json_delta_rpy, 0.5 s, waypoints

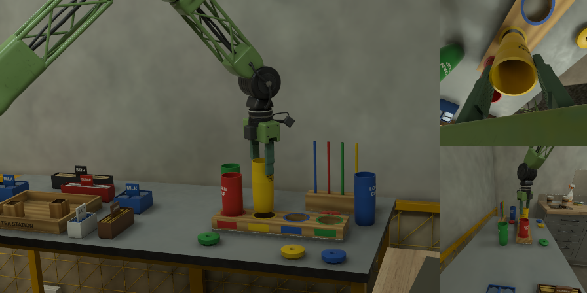R 909 32 168, 0 0 -100, 15 -99 0, 56. Base. Camera 192 -1573 675, 34 91 -24, 93 -36 -5

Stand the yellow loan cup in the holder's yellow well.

{"arm": {"position": {"x": 1.2, "y": 1.2, "z": -10.1}, "grip": 0.49}, "base": {"forward": 0.0, "left": 0.1, "turn_left": 0.0}}
